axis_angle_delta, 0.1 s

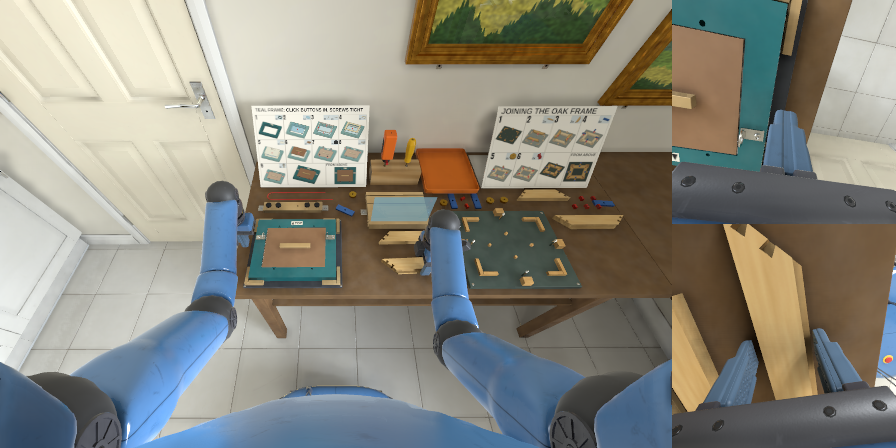R 542 -285 11, 0 0 -100, -100 -4 0, 58. L 585 287 72, 0 0 -100, 0 100 0, 0. Base. Head 0 55. Camera 103 0 858, 57 0 -82, 0 -100 0

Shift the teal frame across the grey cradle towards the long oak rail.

right position: -0.1 0.1 0.8
left position: 0.0 0.0 0.0
base: 0.0 0.0 0.0
head: -0.1 0.0
